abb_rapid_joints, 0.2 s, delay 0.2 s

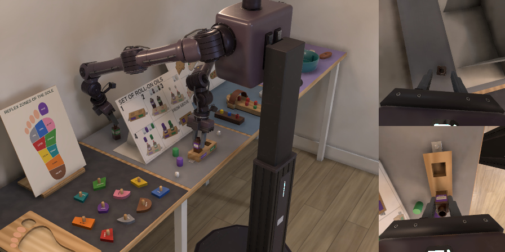R joints 62 -8 -116 94 -59 -29 92, 195 132 63, -4 17 -98, -99 -11 2, 29. L joints 72 27 -101 30 -69 33 -7, 576 283 102, -9 -41 -91, -98 20 0, 46. Torso joints 923. Base. Camera -953 1505 1196, 57 -65 -50, -75 -66 0
T_ROB_R: MoveAbsJ [62.2,-7.5,-115.7,94.5,-58.6,-28.8,91.5], vmax, fine, tool0;
T_ROB_R: g_MoveTo 29.3;
T_ROB_L: MoveAbsJ [71.5,27.5,-100.7,29.8,-68.9,32.6,-7.1], vmax, fine, tool0;
T_ROB_L: g_MoveTo 45.6;
Set_torso [922.7];
Set_base [0.0,0.0,0.0];

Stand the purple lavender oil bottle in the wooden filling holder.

T_ROB_R: MoveAbsJ [61.6,-8.7,-116.4,93.4,-58.9,-29.7,92.0], vmax, fine, tool0;
T_ROB_R: g_MoveTo 0.0;
T_ROB_L: MoveAbsJ [71.3,26.7,-101.3,28.7,-68.6,33.3,-7.3], vmax, fine, tool0;
